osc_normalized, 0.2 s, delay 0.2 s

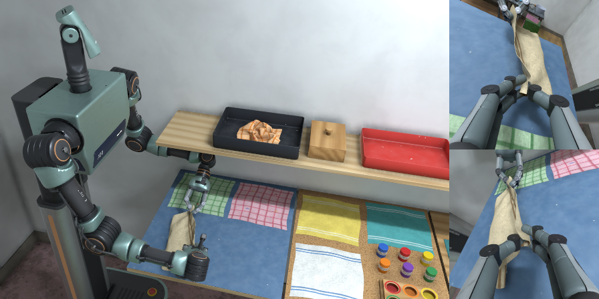R 435 -56 844, -28 78 -56, 95 13 -29, 0, tips 0 -3 145, 12 4 147, -12 3 147. L 363 142 834, -6 -83 -56, -95 -13 29, 0, tips 0 4 145, 12 -4 147, -12 -2 147. Base. Camera 754 -1015 1975, -18 80 -56, 97 23 2

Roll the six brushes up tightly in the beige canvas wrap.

[0.008, -0.001, -0.067, -0.028, 0.026, -0.001, 1.00, 0.000, 0.000, 0.000, 0.000, 0.000, 0.000, 0.000, 0.000, 0.000, 0.004, 0.002, -0.046, 0.019, 0.035, 0.002, 1.00, 0.000, 0.000, 0.000, 0.000, 0.000, 0.000, 0.000, 0.000, 0.000, 0.000, 0.000, 0.000]
